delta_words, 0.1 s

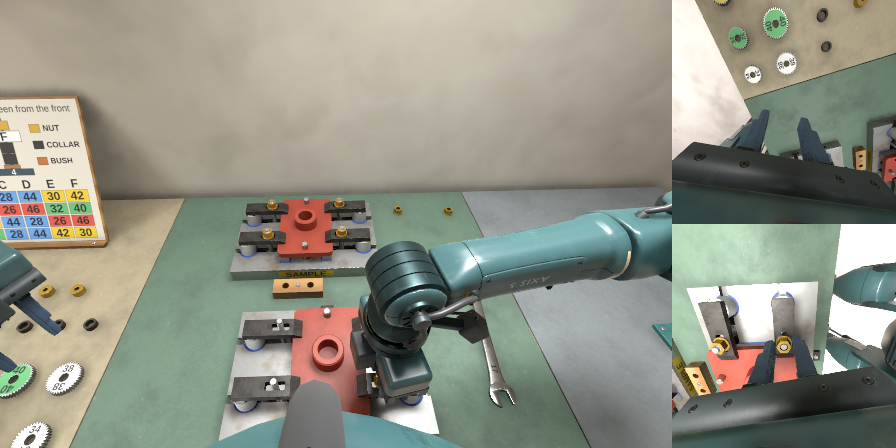R 64 454 180, 1 100 0, 22 0 -98, 25. L -371 374 187, 0 100 0, 47 -1 88, 41. Base. Camera 1406, 0 69 72, 100 0 0

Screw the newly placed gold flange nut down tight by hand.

R up 1 ccw 27 L right 0 B500500500
